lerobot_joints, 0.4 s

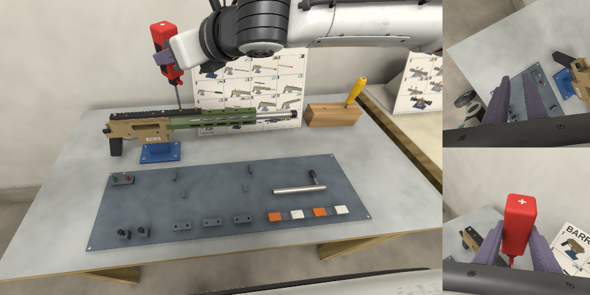R joints 104 29 -96 109 47 -44 -115, 578 64 1153, 69 58 -43, 64 -77 1, 42. L joints 107 97 -83 131 94 -95 -76, 350 399 1065, 31 0 -95, 89 -34 30, 22. Torso joints 381. Base. Head -6 51. Camera 144 -8 1344, 63 -6 -77, -10 -99 0
{"right_j1.pos": 104.4, "right_j2.pos": 29.1, "right_j3.pos": -95.7, "right_j4.pos": 108.7, "right_j5.pos": 47.3, "right_j6.pos": -43.9, "right_j7.pos": -115.2, "right_grip.pos": 33, "left_j1.pos": 107.4, "left_j2.pos": 96.6, "left_j3.pos": -82.5, "left_j4.pos": 130.6, "left_j5.pos": 94.5, "left_j6.pos": -94.9, "left_j7.pos": -75.9, "left_grip.pos": 17, "t1.pos": 380.7, "forward.pos": 0.0, "left.pos": 0.0, "turn_left.pos": 0.0, "pan.pos": -5.9, "tilt.pos": 50.9}

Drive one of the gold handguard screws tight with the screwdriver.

{"right_j1.pos": 103.3, "right_j2.pos": 28.6, "right_j3.pos": -96.3, "right_j4.pos": 108.0, "right_j5.pos": 46.8, "right_j6.pos": -43.6, "right_j7.pos": -114.9, "right_grip.pos": 25, "left_j1.pos": 107.3, "left_j2.pos": 96.4, "left_j3.pos": -82.6, "left_j4.pos": 130.3, "left_j5.pos": 94.4, "left_j6.pos": -94.9, "left_j7.pos": -76.0, "left_grip.pos": 17, "t1.pos": 380.2, "forward.pos": 0.0, "left.pos": 0.0, "turn_left.pos": 0.0, "pan.pos": -5.9, "tilt.pos": 50.9}
